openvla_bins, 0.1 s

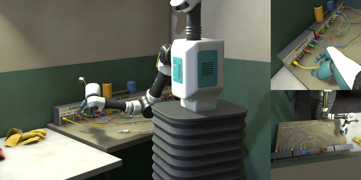R -297 122 2050, -66 65 38, 49 -1 87, 12, tips 15 27 125, 15 66 125, 6 43 74, -10 40 66, -21 39 60. Base. Camera 1442, -1 -98 -20

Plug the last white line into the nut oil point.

143 126 121 130 115 124 33 128 128 128 128 128 128 128 128 128 128 128 128 128 128 128 128 128 128
